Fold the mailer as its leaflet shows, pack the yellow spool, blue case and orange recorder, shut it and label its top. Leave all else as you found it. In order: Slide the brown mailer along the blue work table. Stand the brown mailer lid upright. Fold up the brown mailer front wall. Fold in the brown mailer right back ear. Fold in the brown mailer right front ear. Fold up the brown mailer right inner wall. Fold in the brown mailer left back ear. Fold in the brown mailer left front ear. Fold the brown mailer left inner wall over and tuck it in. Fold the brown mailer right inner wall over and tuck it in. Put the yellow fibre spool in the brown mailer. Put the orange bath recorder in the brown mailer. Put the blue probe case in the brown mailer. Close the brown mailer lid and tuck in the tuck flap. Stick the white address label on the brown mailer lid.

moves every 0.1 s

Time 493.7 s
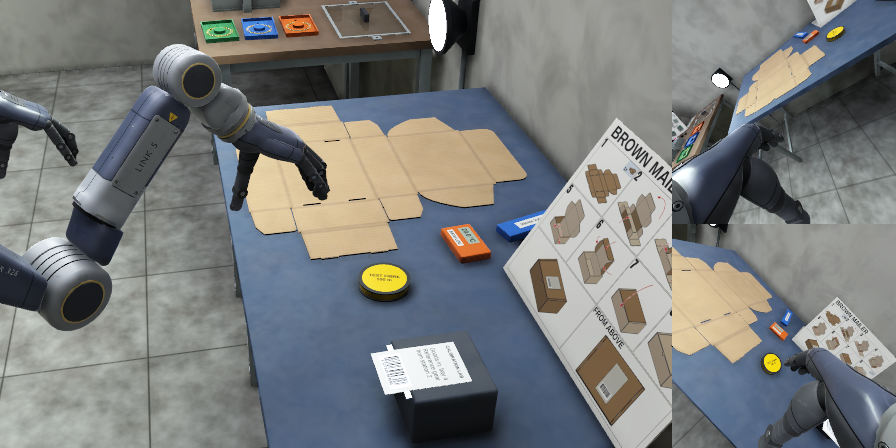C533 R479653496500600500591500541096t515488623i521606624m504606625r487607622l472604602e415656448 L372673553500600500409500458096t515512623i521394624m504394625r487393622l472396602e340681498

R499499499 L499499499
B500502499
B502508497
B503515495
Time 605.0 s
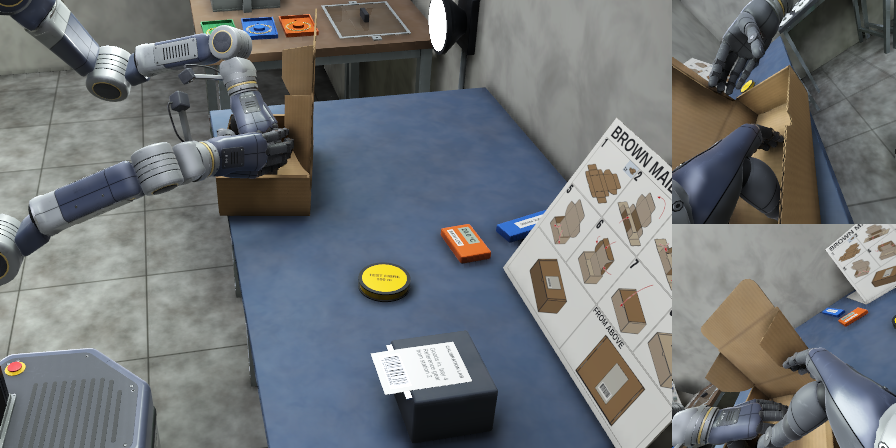C533 R463668570509526596600500490096t515488623i521601625m504606625r487607622l473602604e363691515 L457700602502600498458503591096t515510623i521394624m504394625r488393622l472395602e380675652

R485495458 L498484500
R486495456i499500500 L499461500
R487495455498499500500i499501500 L499446500t500502500m500500499
R486496455496498500500i500502500 L497445502500499500500t500504500m500499499
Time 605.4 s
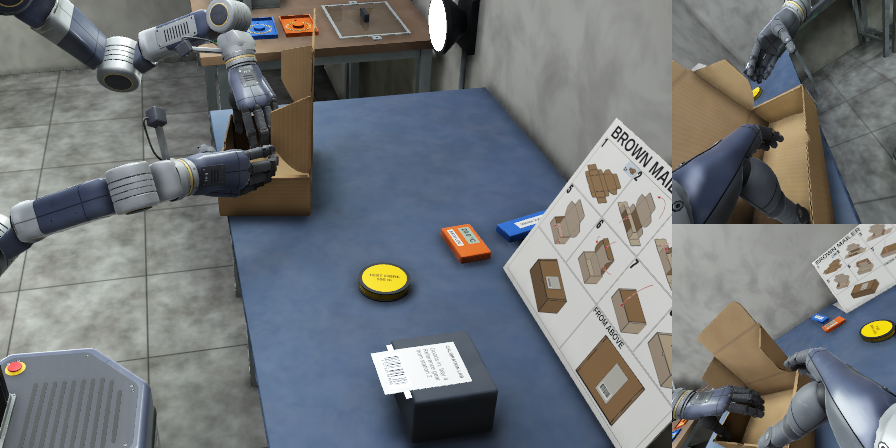C533 R457666551509528596600500491096t515488623i521604625m504606625r487607622l473602604e359691516 L457684603501600498458502591096t515509623i521394624m504395626r488393622l472395602e385670654

R485498456493498500500i500503499 L492453512501494500500m500498499
R484499459491497501500i500502500 L485463524501488501500e497492516
R488499474493497501500 L479475535500484501500e485500518
R495499490 L477484539500482501500
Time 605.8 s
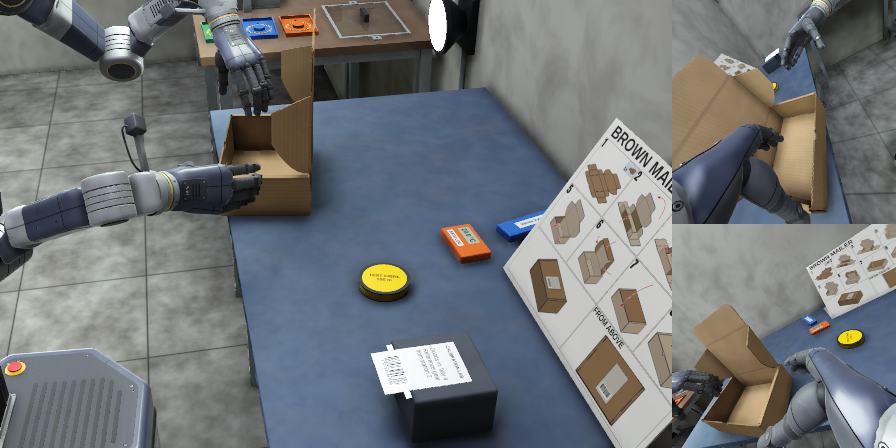C533 R452667537505537593600500494096t515488623i521606624m504606625r487607622l473602603e362691515 L450669614501600499442501581096t515512623i521394624m504394625r488393622l472395602e384667660

L476489540500482501500
L477490538501483501500
L485493525501488501500
hold
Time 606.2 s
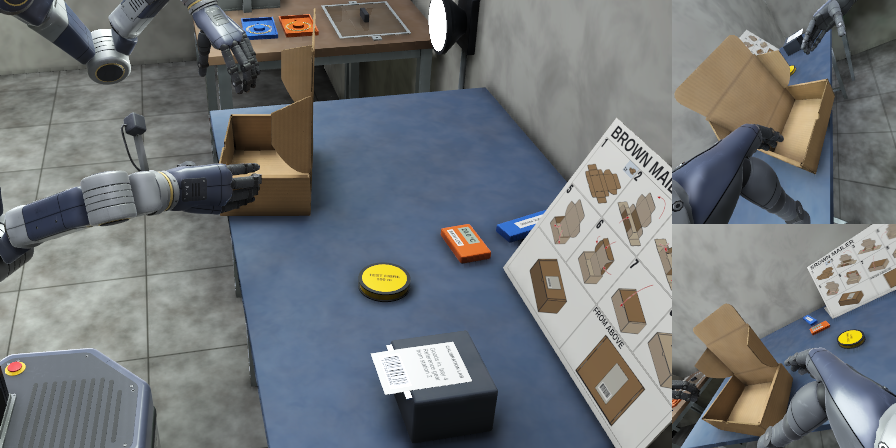C533 R452666537505537593600500494096t515488623i521606624m504606625r487607622l473602603e363691514 L442666627500600500426500567096t515512623i521394624m504394625r488393622l472395602e375670664

hold
hold
hold
hold
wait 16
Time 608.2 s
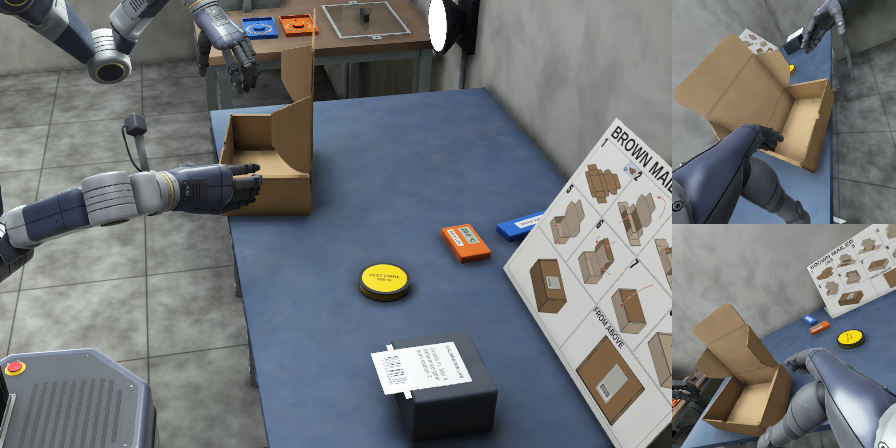C533 R452667537505537593600500494096t515488623i521606624m504606625r487607622l473603603e363691514 L443666627500600500426500567096t515512623i521394624m504394625r488393622l472395602e376670664

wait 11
R499499500 L499499500
R499495500e499496498 L499495500e499495501
R499488500e499488498 L499488500e499488501
R499480499e500481499 L499481500e500481500
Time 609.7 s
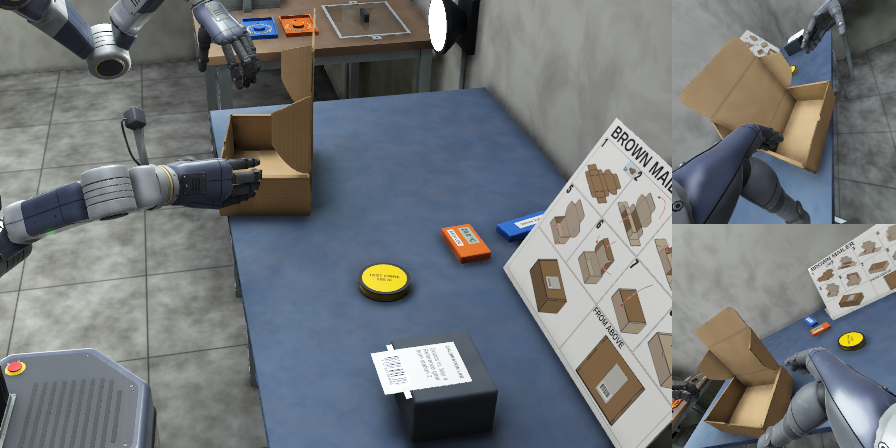C533 R452663537505537593600500494096t515488623i521606624m504606625r487607622l473603603e363689514 L443662627500600500426500567096t515512623i521394624m504394625r488393622l472395602e376667665

R499475500e502478499 L499475499e501477501
R499473500e502478498 L499473499e503475501
R499475500e502479498 L499474500e502477501
R499479499e500480500 L499478500e500479500
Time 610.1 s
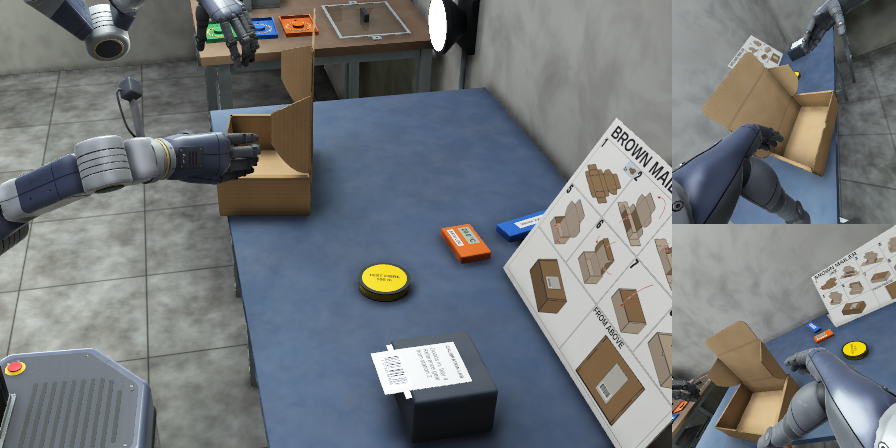C533 R452652537505537593600500494096t515488623i521606624m504606625r487607622l473603603e364679513 L443651627500600500426500567096t515512623i521394624m504394625r488393622l472395602e377657665

R499479500e500479500 L499480500e499480500
R499482500e498479501 L499482500e497481499
R499488500e496483502 L499488500e496486498
hold
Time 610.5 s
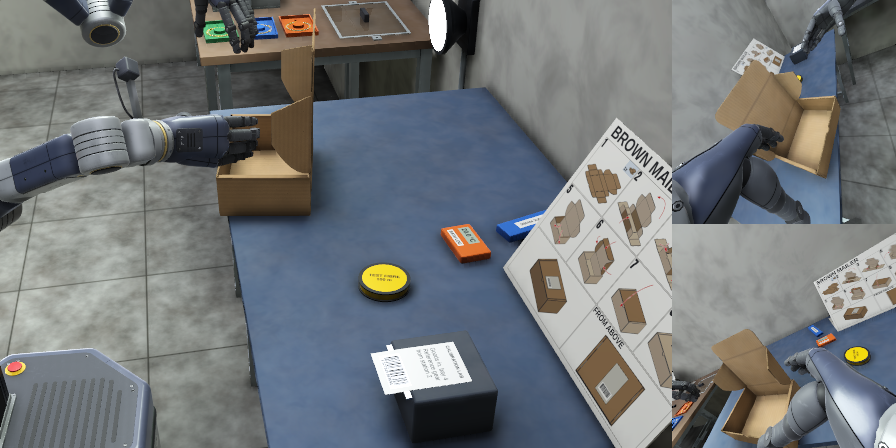C533 R452646537505537593600500494096t515488623i521606624m504606625r487607622l473603603e363670514 L443645627500600500426500567096t515512623i521394624m504394625r488393622l472395602e376649665

hold
hold
L499499499
hold
hold
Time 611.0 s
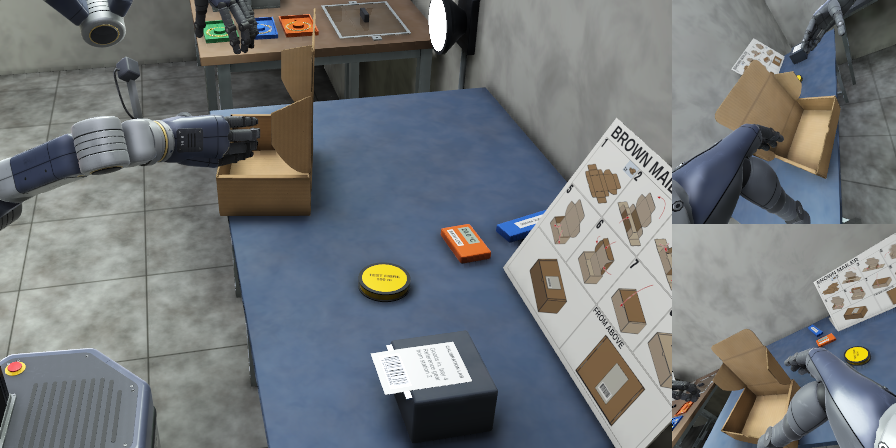C533 R452646537505537593600500494096t515488623i521606624m504606625r487607622l473603603e363670514 L443645627500600500426500567096t515512623i521394624m504394625r488393622l472395602e375649664

R506491499492499500500 L495505477500496499500
R514484499485498499500 L493511454500492499500
R518481498483498499500 L492513445500491500500
R518481498483498499500 L492512445500491500500
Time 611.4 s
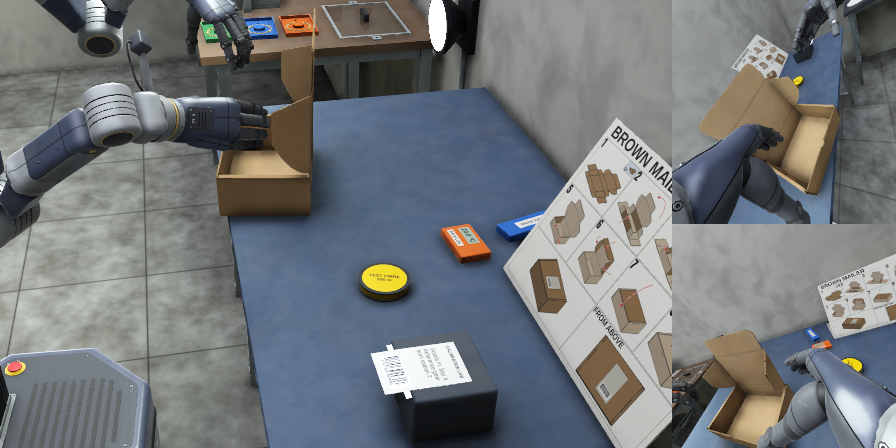C533 R457641536503553585600499497096t515488623i521606624m504606625r487607622l473603603e374668507 L441649612500600500420500560096t515512623i521394624m504394625r488393622l472395602e376653658

R517480499482498499500 L491513445500491500500
R516481500482498499500 L491513446500491500500e511505479
R517481500483498499500 L491513447500491500500e514502479
R517481501483497500500 L491513447499491499500e515501476
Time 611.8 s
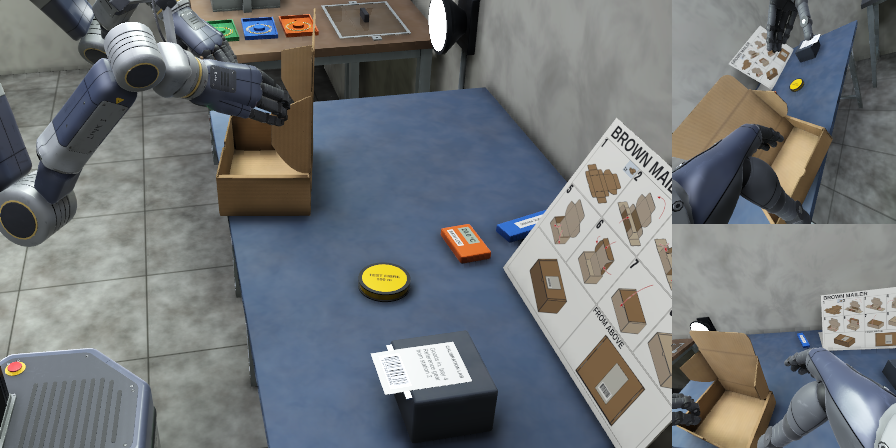C533 R465634535502573568600497501096t515488623i521606624m504606625r487607622l473603603e392660499 L438655588500600501413499549096t515512623i521394624m504394625r488393622l472395602e382655648

R517481501483497500500 L492513446499491499500
R517481500483498499500 L494514447500491500500
R516481500483498498500 L498516448500489500500
R516482501482498499500 L504519450499487500500
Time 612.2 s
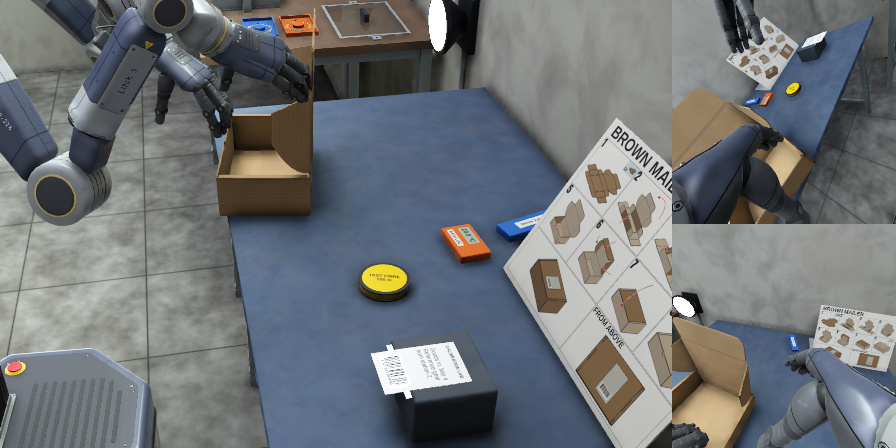C533 R473627534500588547600497505096t515488623i521606624m504606625r487607622l472603603e407648494 L436662565500600501406499535096t515512623i521394624m504394625r488393622l472395602e390654635

R516482502482497499500 L513522454499485499500
R517482502483497499500 L523524460500484499500e517488466
R517482502483498499500 L532527468500482500500e516486468
R516482501483498499500 L538528474499481500500e513485468
